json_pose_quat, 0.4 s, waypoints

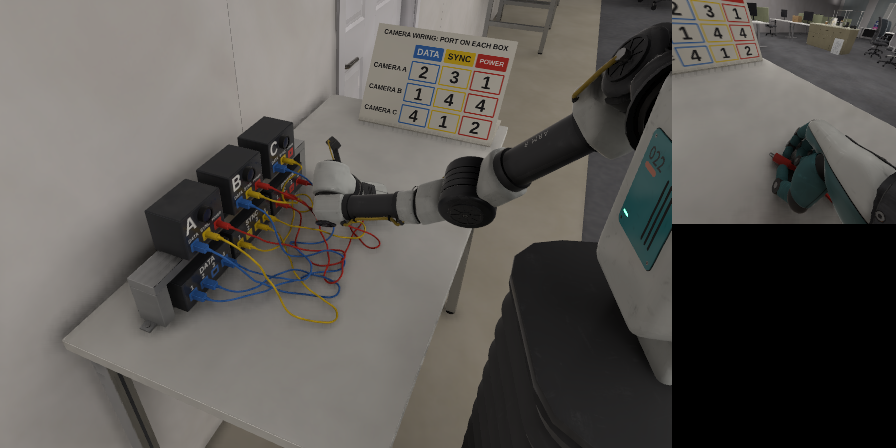R 374 -601 -4, 13 -49 -86, -96 -27 0, 2, tips 18 33 106, 18 58 107, 6 43 67, -10 41 60, -21 40 55. Base. Camera 336 402 722, 9 -78 -62, -99 -12 1
{"arm": {"position": [0.374, -0.601, -0.004], "rotation": [0.162, 0.768, -0.584, 0.209], "gripper": 0.002, "thumb": [0.018, 0.033, 0.106], "index": [0.018, 0.058, 0.107], "middle": [0.006, 0.043, 0.067], "ring": [-0.010, 0.041, 0.060], "little": [-0.021, 0.040, 0.055]}, "base": [0.000, 0.000, 0.000]}

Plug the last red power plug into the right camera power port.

{"arm": {"position": [0.372, -0.644, 0.003], "rotation": [0.138, 0.825, -0.499, 0.228], "gripper": 0.000, "thumb": [0.018, 0.038, 0.104], "index": [0.019, 0.053, 0.106], "middle": [0.006, 0.044, 0.064], "ring": [-0.010, 0.042, 0.057], "little": [-0.021, 0.041, 0.052]}}
